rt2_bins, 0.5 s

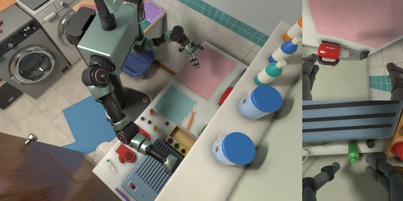R 643 -513 967, 31 -11 -94, 34 94 0, 49, tips 0 -33 145, 12 32 146, -12 32 146. L 519 239 1062, 77 0 -64, 0 100 0, 126, tips 0 75 145, 12 -74 147, -12 -74 147. Base. Camera 444 -526 2033, -12 35 -93, 94 33 0

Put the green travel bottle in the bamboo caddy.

0 130 126 112 127 128 129 156 128 128 128 128 128 128 128 128 128 128 128 128 128 128 128 0 128 128 128 128 128 128 128 128 128 128 128 128
